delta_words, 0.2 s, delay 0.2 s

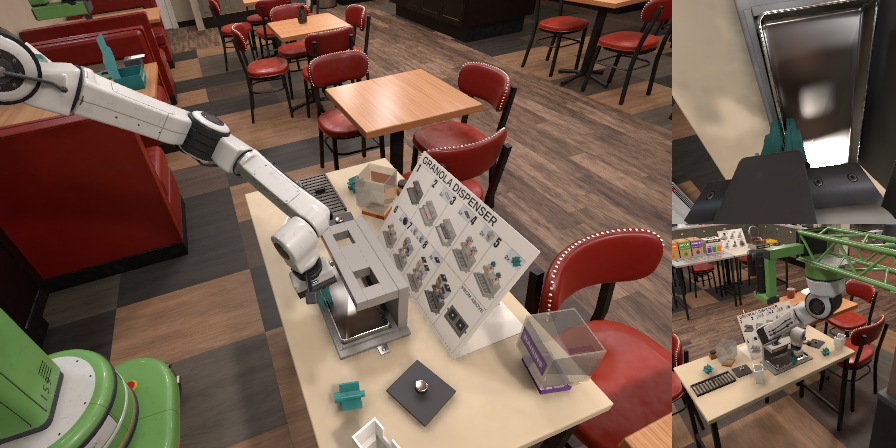R -93 759 628, 20 98 7, 93 -21 32, 9. Base. Camera 1549, -6 63 77, 100 9 0

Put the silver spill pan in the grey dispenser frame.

R left 14 up 29 near 2 tipaway 0 open 11
